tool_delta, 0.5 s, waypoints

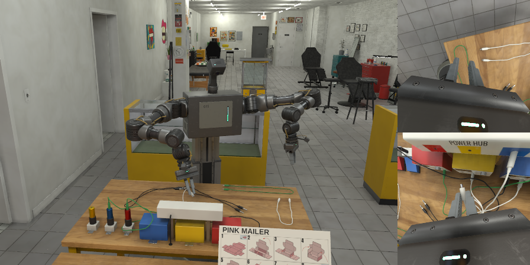R -34 773 1489, 25 90 -35, -95 16 -27, 11. L 558 739 1807, 12 99 -7, -52 0 -86, 23. Base. Camera 943, 0 30 96, 100 0 0

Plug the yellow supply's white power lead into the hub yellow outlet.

R533508524487506533490 L500500500 B500500500
